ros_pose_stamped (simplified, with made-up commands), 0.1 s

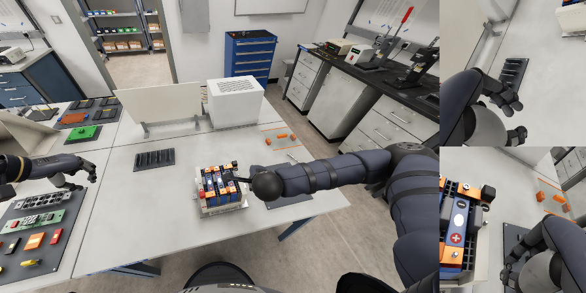R 411 -141 136, 0 0 -100, 97 -25 0, 0, tips 15 35 124, 16 55 126, 7 44 65, -10 42 57, -22 41 52. L 392 400 243, -1 0 -100, -82 57 1, 19, tips 15 -30 124, 24 -64 125, 7 -64 125, -10 -40 66, -22 -39 60. Base. Camera 129 -4 675, 67 -4 -74, -5 -100 0
right_pose: {position: {x: 0.4114, y: -0.1412, z: 0.1361}, orientation: {x: 0.792, y: 0.611, z: -0.001, w: 0.002}}
right_gripper: {position: 0.0000}
right_thumb: {thumb_x: 0.0148, thumb_y: 0.0351, thumb_z: 0.1240}
right_index: {index_x: 0.0164, index_y: 0.0549, index_z: 0.1257}
right_middle: {middle_x: 0.0067, middle_y: 0.0437, middle_z: 0.0647}
right_ring: {ring_x: -0.0099, ring_y: 0.0416, ring_z: 0.0572}
right_little: {little_x: -0.0217, little_y: 0.0408, little_z: 0.0520}
left_pose: {position: {x: 0.3922, y: 0.3999, z: 0.2427}, orientation: {x: 0.461, y: -0.887, z: -0.002, w: 0.003}}
left_gripper: {position: 0.0189}
left_thumb: {thumb_x: 0.0151, thumb_y: -0.0298, thumb_z: 0.1241}
left_index: {index_x: 0.0237, index_y: -0.0637, index_z: 0.1255}
left_middle: {middle_x: 0.0067, middle_y: -0.0637, middle_z: 0.1250}
left_ring: {ring_x: -0.0103, ring_y: -0.0402, ring_z: 0.0657}
left_little: {little_x: -0.0217, little_y: -0.0387, little_z: 0.0598}
base: {forward: 0.0000, left: 0.0000, turn_left: 0.000}

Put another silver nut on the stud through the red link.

right_pose: {position: {x: 0.4091, y: -0.1088, z: 0.1460}, orientation: {x: 0.786, y: 0.618, z: -0.004, w: -0.001}}
right_thumb: {thumb_x: 0.0166, thumb_y: 0.0466, thumb_z: 0.1202}
right_index: {index_x: 0.0179, index_y: 0.0429, index_z: 0.1214}
right_middle: {middle_x: 0.0067, middle_y: 0.0448, middle_z: 0.0630}
right_ring: {ring_x: -0.0099, ring_y: 0.0426, ring_z: 0.0554}
right_little: {little_x: -0.0213, little_y: 0.0409, little_z: 0.0520}
left_pose: {position: {x: 0.3923, y: 0.4000, z: 0.2426}, orientation: {x: 0.461, y: -0.887, z: -0.001, w: 0.003}}
left_gripper: {position: 0.0192}
left_thumb: {thumb_x: 0.0153, thumb_y: -0.0298, thumb_z: 0.1241}
left_index: {index_x: 0.0238, index_y: -0.0637, index_z: 0.1249}
left_middle: {middle_x: 0.0066, middle_y: -0.0629, middle_z: 0.1250}
left_ring: {ring_x: -0.0103, ring_y: -0.0401, ring_z: 0.0656}
left_little: {little_x: -0.0214, little_y: -0.0386, little_z: 0.0599}
base: {forward: 0.0001, left: 0.0000, turn_left: 0.000}
